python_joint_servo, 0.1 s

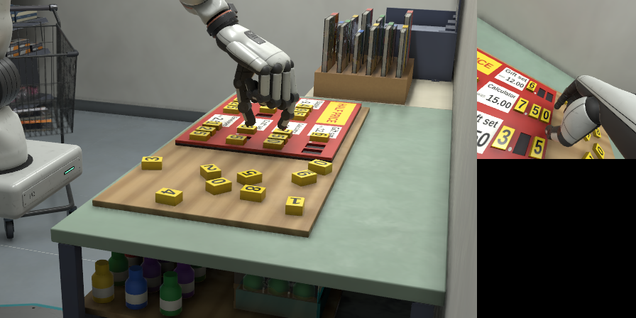R joints -9 4 110 -33 34 28, 658 69 944, 5 0 -100, 98 -18 5, 28, tips 21 32 177, 21 102 178, 9 62 105, -14 58 93, -30 55 85. Torso joints 396. Base. Camera 950 -1244 1319, -24 91 -33, 96 26 2
arm.servo_j([-0.154, 0.077, 1.927, -0.575, 0.591, 0.490])
arm.gripper.move(0.028)
arm.move_thumb(0.021, 0.032, 0.177)
arm.move_index(0.021, 0.102, 0.178)
arm.move_middle(0.009, 0.062, 0.105)
arm.move_ring(-0.014, 0.058, 0.093)
arm.move_little(-0.030, 0.055, 0.085)
torso.move(0.396)
base.move(0.000, 0.000, 0.000)

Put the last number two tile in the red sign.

arm.servo_j([-0.107, 0.027, 1.980, -0.761, 0.694, 0.737])
arm.gripper.move(0.029)
arm.move_index(0.021, 0.101, 0.178)
arm.move_little(-0.030, 0.055, 0.084)
